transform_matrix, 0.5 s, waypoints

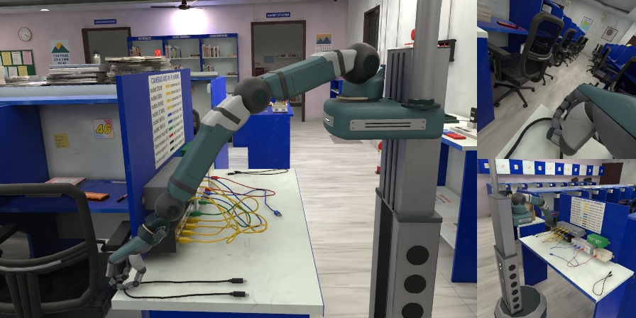R 674 347 -2, -2 31 -95, 100 8 0, 0, tips 18 38 106, 19 52 107, 6 44 69. Base. Camera 293 1182 546, 10 -97 -24, -100 -9 -3
matrix: -0.078 0.997 -0.024 0.674 0.947 0.081 0.311 0.347 0.312 0.002 -0.950 -0.002; gripper: 0.000; thumb: 0.018 0.038 0.106; index: 0.019 0.052 0.107; middle: 0.006 0.044 0.069
base: 0.000 0.000 0.000

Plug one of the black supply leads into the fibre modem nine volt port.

matrix: -0.079 0.997 -0.026 0.674 0.947 0.083 0.312 0.347 0.313 0.000 -0.950 0.033; thumb: 0.018 0.042 0.105; index: 0.020 0.049 0.106; middle: 0.006 0.045 0.064
